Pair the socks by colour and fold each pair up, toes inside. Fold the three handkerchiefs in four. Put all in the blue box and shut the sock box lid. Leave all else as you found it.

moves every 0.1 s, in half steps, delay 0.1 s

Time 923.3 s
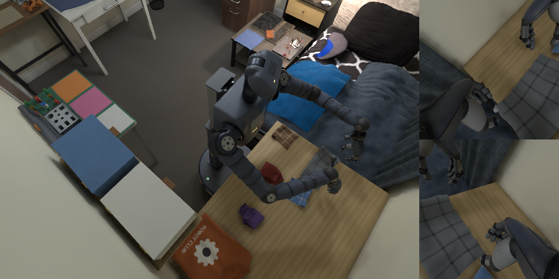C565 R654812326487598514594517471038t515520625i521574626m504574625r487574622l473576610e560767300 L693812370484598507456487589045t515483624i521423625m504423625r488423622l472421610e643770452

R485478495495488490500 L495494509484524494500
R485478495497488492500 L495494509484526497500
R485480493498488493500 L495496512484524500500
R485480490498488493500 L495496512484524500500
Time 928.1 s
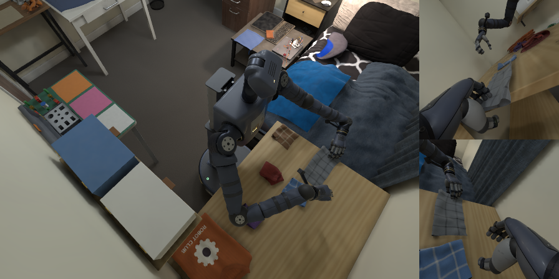C565 R631793308514599503598486517050t515514625i521579626m504580625r487580621l473582610e526763276 L682834379477582447534558575042t515480624i521424625m504423625r488425622l472424609e637780443

L500498497t500497500i500505500m500505500r500506500l500506500
L500498497t500497500i500505500m500505500
L501498498t500497500i500505500m500505500r500505500l500505500
L503498500t500496500i500505500m500505500l500504500
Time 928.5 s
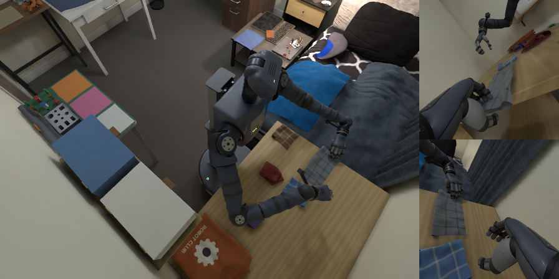C565 R631793308514599503598486517050t515514625i521579626m504580625r487580621l473582610e526763276 L682833378477582448534557575032t515476624i521430626m504429625r488433622l472431609e636781443

L503496503t500496500i500506500m500505500r500505500l500505500
L505494504t500496500i500506500m500506500
L505492504t500496500i500506500m500506500r500506500l500505500
L504486501t499496500i500507500m500506500r500506500l500504500
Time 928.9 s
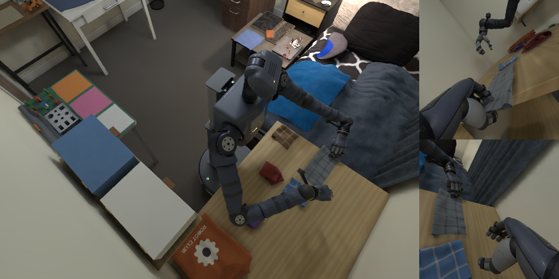C565 R631793308514599503598486517050t515514625i521579626m504580625r487580621l473582610e526763276 L683832379477582448533557575021t516471624i521436626m504435626r488438622l472436609e637780444

L503482500t499496500i500506500m500506500r500506500l500504500e504494514
L501486498t500496500i500507499m500506499r500506500l500504500e502494513
Lt500496500i500507499m500506499r500506500l500504500
Lt500495500i500506500m500505500r500506499l501504500
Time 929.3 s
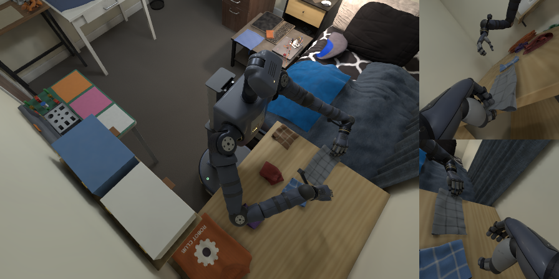C565 R631793308514599503598486517050t515514625i521579626m504580625r487580621l473582610e526763276 L683830378477582448534557575009t515467624i521444625m504442625r488445622l472441609e637779446

Lt500495500i500504500m500504500r500506499l501504500
Lt500495500i500505499m500505500r500505500l500504500
Lt500495500i500505499m500505500l500504500
Lt500494500i500505499m500505500l500504500
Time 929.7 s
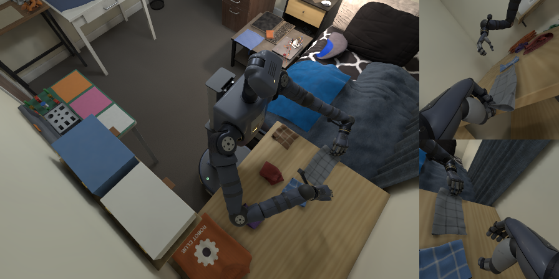C565 R631793308514599503598486517050t515514625i521579626m504580625r487580621l473582610e526763276 L683830378477582448533557575000t515463625i521448626m504447626r487452622l472446609e637779446

Lt500492500m500506500l500504500
Lt501490497i499505498m500503498
Lt502476491i498513495m500507496
Lt504464483i497520491m501511494
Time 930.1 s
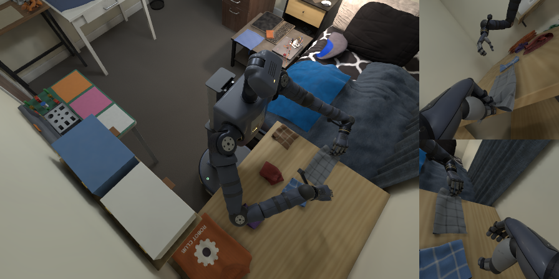C565 R631793308514599503598486517050t515514625i521579626m504580625r487580621l473582610e526763276 L683830378477582448533557575000t515461626i521449626m504450626r487453622l472451609e637779446

Lt505462480i497522489m501512494
hold
hold
hold
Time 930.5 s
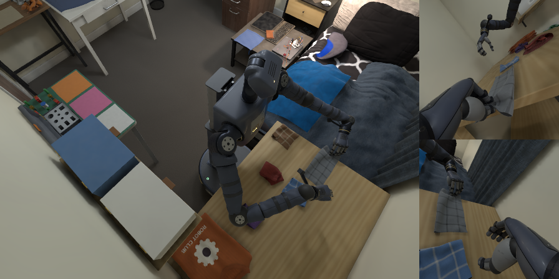C565 R631793308514599503598486517050t515514625i521579626m504580625r487580621l473582610e526763276 L683830378477582448534557575000t515459625i523449626m502452626r487453622l472451609e637779446

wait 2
L498492499503500500500
L497482497505502497500
R498500499 L497476497505502497500
L495474496507502498500
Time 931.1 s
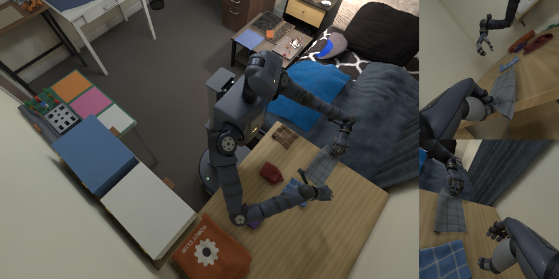C565 R631793308514599503598486517050t515514625i521579626m504580625r487580621l473582610e526763276 L683826378478584451535554576000t515459625i523449626m502452626r488453622l472451609e636779448

R497500497 L492470493508502497500
L489468491510502495500
R497498497 L489470488510502495500
R497498497 L488470487510504495500
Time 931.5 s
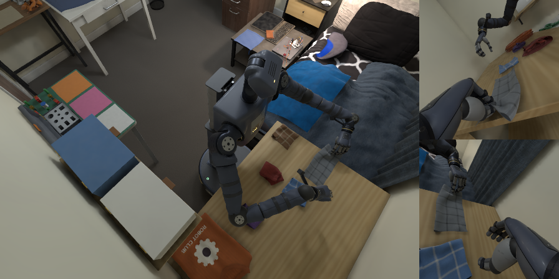C565 R630793307514599503598486517050t515514625i521579626m504580625r487580621l473582610e526762276 L681820376480588457538547579000t515459625i523449626m502452626r488453622l472451609e636779453

R497500495 L486470483512506495500
R497500495 L483470480514508493500
R498500493 L477472475515510492500
R498498493500498500500 L475472471513510490500
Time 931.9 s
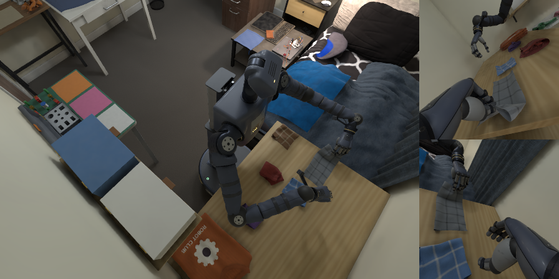C565 R630793306514599503598486517050t515514625i521579626m504580625r487580621l473582610e525762275 L678815373482592466544538581000t515458625i523449626m502452626r488453622l472451609e637777453

R497498492 L473472467513510490500
R497498492 L472476465515510492500
R497500492 L470480464515510492500
R498500490500498500500 L470486464515510492500
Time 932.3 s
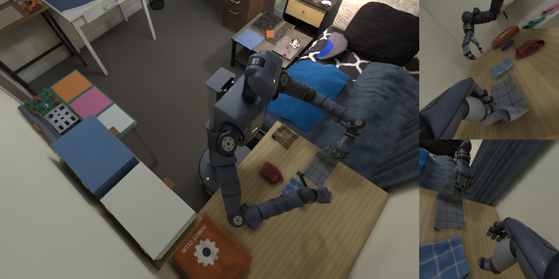C565 R629792305514599503597486518050t515514625i521579626m504580625r487580621l473582610e524762275 L672809366487597478552526581000t515458625i523449626m502452626r488453622l472451609e640775451

R496498489 L472492465513512490500
R497498492 L472496468515514489500
R497498492 L472500471516514487500
R497498492500498500500 L475504471515514486500
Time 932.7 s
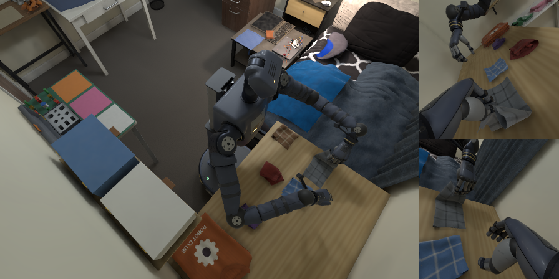C565 R629792302514599503597486519050t515514625i521579626m504580625r487580621l473582610e523761274 L665808359494600492563509577000t515458625i523449626m502452626r488453622l472451609e643773443

R497498492 L475506471513514488500
R497498492 L477508475512514489500
R497498492 L477508478512512489500
R498498493500498500500 L480508480511510491500
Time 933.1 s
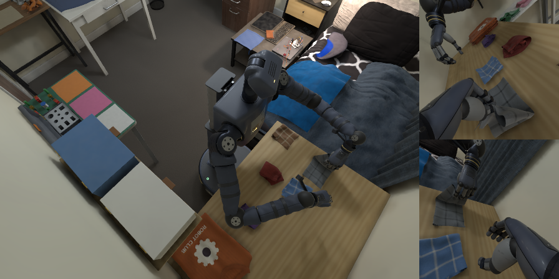C565 R628792301514599503597486520050t515514625i521579626m504580625r487580621l473582610e522760274 L661810354502600501570498571000t515458625i523448626m502452626r488453622l472451609e644772437

R497498495 L483510483509508492500t505466482
R498498496 L488510487508508494500
L492504491
R500500500
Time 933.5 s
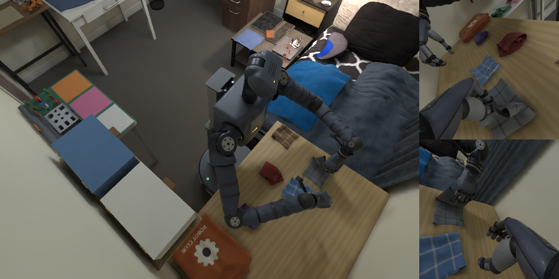C565 R628792299514599503597486520050t515514625i521579626m504580625r487580621l473582610e521760273 L658812350508599508574489566000t515457624i523448626m502452626r488453622l472451609e644772432

hold
hold
hold
hold
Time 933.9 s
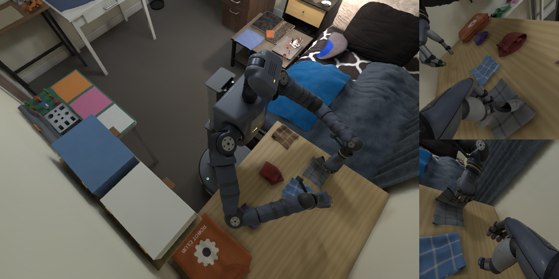C565 R628792300514599503597486520050t515514625i521579626m504580625r487580621l473582610e521760273 L658812350508599508574489566000t515457624i523448626m502452626r488453622l472451609e644772431

hold
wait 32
L500500500501500498500
L495502496503498497500
L491504489505496494500
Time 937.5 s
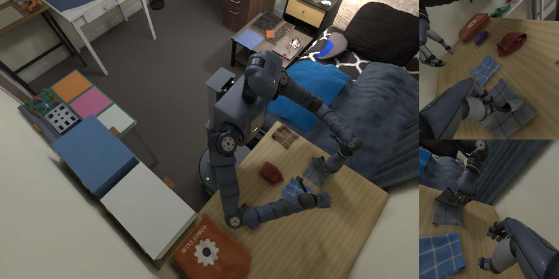C565 R628792300514599503597486520050t515514625i521579626m504580625r487580621l473582610e521760273 L658812350508599508574488567000t515457624i523448626m502452626r488453622l472451609e644772431

L487506484508494491500
L484508481509494489500
L484510481510492488500
L484512479512492489500
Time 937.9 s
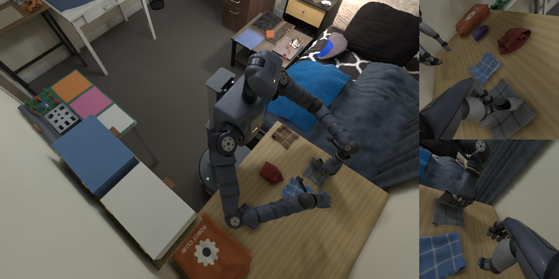C565 R628792300514599503597486520050t515514625i521579626m504580625r487580621l473582610e521760273 L656813347514598514570481569000t515457624i523448626m502452626r488453622l472451609e644772428

L484514479512492489500
L483516480513492488500
L483516480513492488500
L487516481513492488500
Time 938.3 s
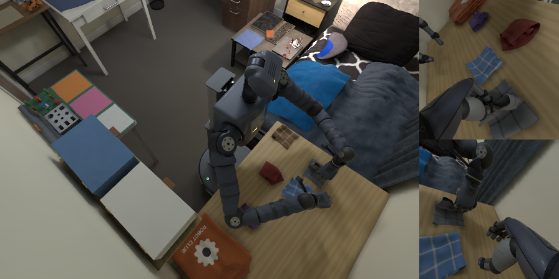C565 R628792300514599503597486520050t515514625i521579626m504580625r487580621l473582610e521760273 L652816343521595524564468570000t515457624i523448626m502452626r488453622l472451609e642772422

L489518482512494489500
L489518485511494491500
L491514489508496491500
L492512491507498492500
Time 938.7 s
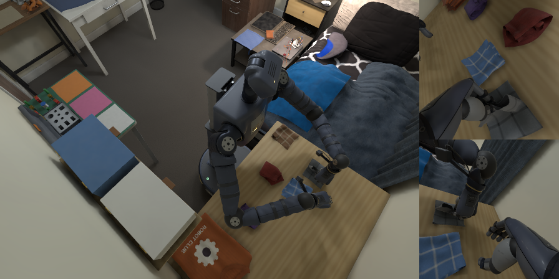C565 R628792299514599503597486520050t515514625i521579626m504580625r487580621l473582610e521760273 L650820340527590535556455570000t515457624i523448626m502452626r488453622l472451609e640772414

hold
Li496523489
hold
hold
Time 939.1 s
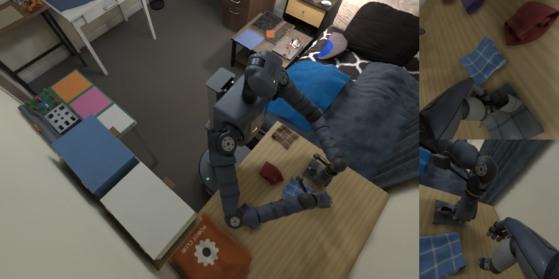C565 R628792299514599503597486520050t515514625i521579626m504580625r487580621l473582610e521760273 L649821339530588537554452569000t515457624i522448626m502452626r488453622l472451609e640772413

L500500500500498500500t505466482
L500500500500500500500
L497500500500510500500
L496500499500520500500
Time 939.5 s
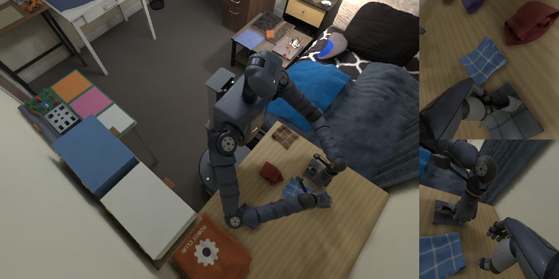C565 R628792299514599503597486520050t515514625i521579626m504580625r487580621l473582610e521760273 L649821339530588536556452568000t514457624i522448626m502452626r488453622l472451609e640772413

L496500499500520500500
L497500500500518500500t505467483i497523490m503509495r500499500
L494502498t504478489i498515493m503504496r500496500l500497501
L491504495t502492496i499505497m502500498r500494500l500495500
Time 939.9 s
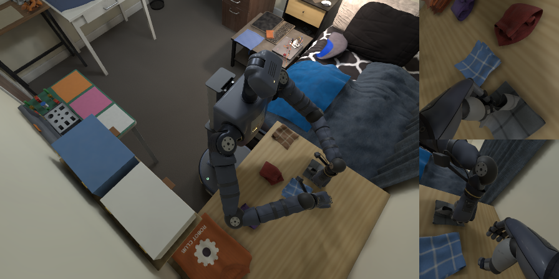C565 R628792299514599503597486520050t515514625i521579626m504580625r487580621l473582610e521760273 L649821338535588532564452560000t515457624i522448626m503451626r488453622l472451609e640772412

L492504493t500511500i499490499m501487500r500486500l500484501
L494502495t500505501i499499499m500495500r500494500l500495500
L494500495t499514501i499491499m500487500r500490500l500494500
L494500495t500513500i500489500m500488500r500491500l501493499
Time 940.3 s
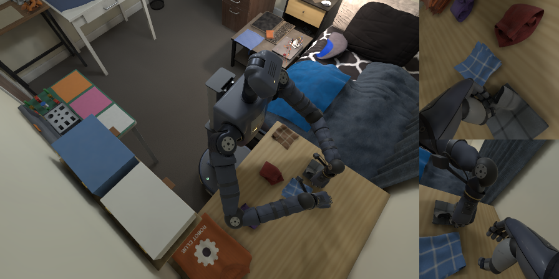C565 R628792299514599503597486520050t515514625i521579626m504580625r487580621l473582610e521760273 L647822337535588532564452560008t515465625i521442625m504441625r487441622l472440610e639772411

Lt500510500m500490500r500491500
L497498497499500502500m500496500r500494500l500492500
L492496493496500505500
L488496490495498506500t500502500i500499500m500499500r500498500l500496500
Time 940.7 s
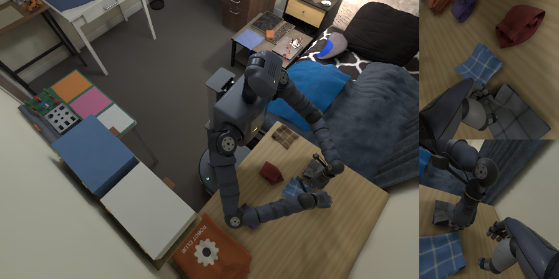C565 R628792299514599503597486520050t515514625i521579626m504580625r487580621l473582610e521760273 L646822336534588532565453561028t515474625i521432625m504432625r487432622l472431609e639772411

L489492491492494509500t500501500
L495484493488492511500
L501472498487488512500
L504462501485484514500t500505500i500496500m500496500r500495500l500496500
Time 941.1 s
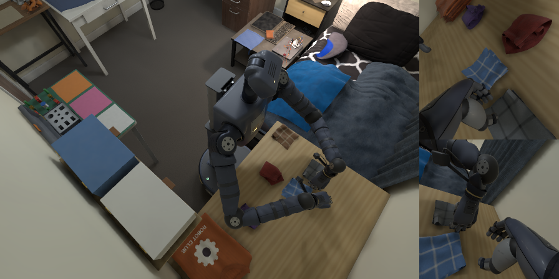C565 R628792299514599503597486520050t515514625i521579626m504580625r487580621l473582610e521760273 L644818334525593526564464568030t515476625i521431625m504431625r487430622l473428609e639773413

L507460504484484513500t500510500i500490500m500490500r500490500l500491500
L508460507484484513500
L508464509484482513500l500495500
L512468513485482511500l500498500e509500539
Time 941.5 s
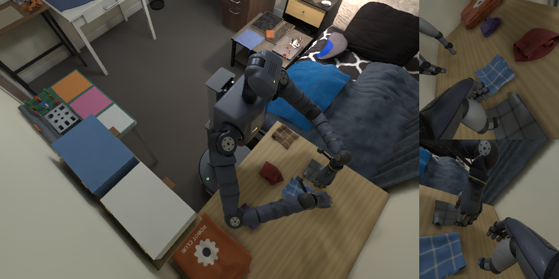C565 R628792299514599503597486520050t515514625i521579626m504580625r487580621l473582610e521760273 L645811335514597518558478578048t515484625i521422625m504421625r487421622l473420609e640774418

L516472521487484510500
L517474523485486508500
L517478523485488508500
L519482524488488508500
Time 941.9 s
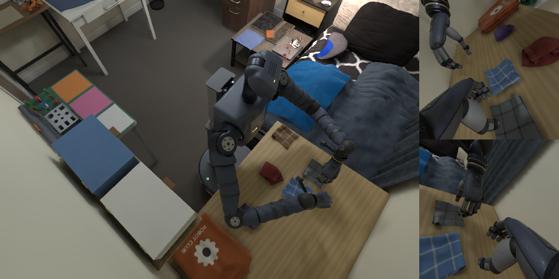C565 R628792300514599503597486520050t515514625i521579626m504580625r487580621l473582610e521760273 L649804339504600506549493587050t515485625i521421625m504421625r487421622l472418609e642775429

L517486523491490508500
L514490517493492505500
L506494508496496502500
hold
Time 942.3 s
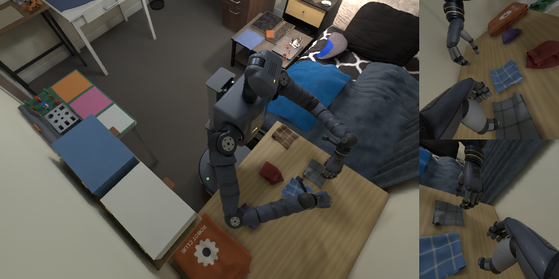C565 R628792300514599503597486520050t515514625i521579626m504580625r487580621l473582610e521760273 L651802343501600501544499590050t515485625i521421625m504421625r487421622l472418609e641775434

L500500500
hold
L502500501
L506504511501502498500
L513510519
